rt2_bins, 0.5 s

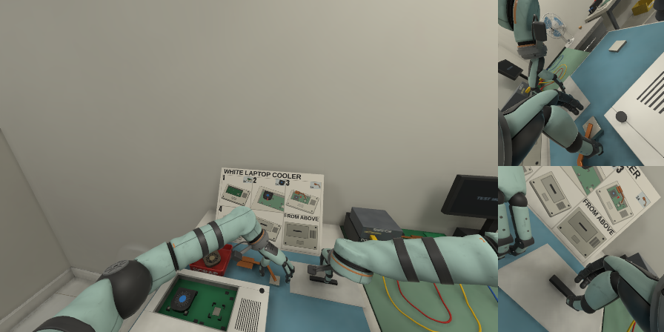R 560 -186 48, 2 0 -100, 99 -14 1, 24, tips 13 21 104, 18 58 105, 3 57 105. L 549 -35 42, 0 -1 -100, 16 99 -1, 62, tips 13 -2 105, 17 -76 106, 3 -76 106. Base. Camera 169 7 541, 93 8 -36, 8 -100 -1

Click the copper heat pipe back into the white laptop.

0 128 128 128 128 128 128 181 128 128 128 128 128 128 128 128 128 127 129 114 128 129 128 118 128 125 128 128 134 128 128 132 128 128 128 128
